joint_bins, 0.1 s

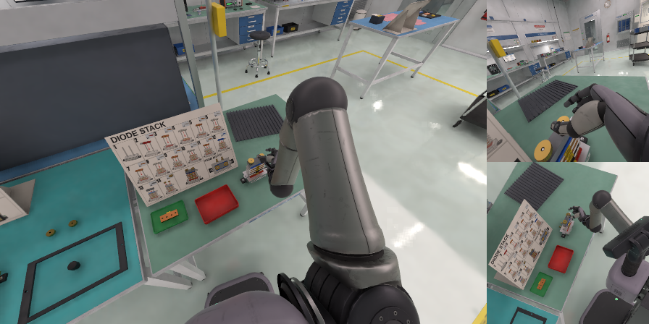R joints 123 10 -7 124 5 71 73, 528 -242 147, 83 35 -44, 39 -92 2, 21, tips 13 16 105, 12 62 106, 6 37 63, -9 33 56. Torso joints 806. Base. Head -18 52. Camera 122 -25 672, 58 -19 -79, -31 -95 0

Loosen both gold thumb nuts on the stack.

128 128 128 128 128 128 128 66 128 128 128 128 128 128 128 128 128 128 128 128 128 128 128 128 128 128
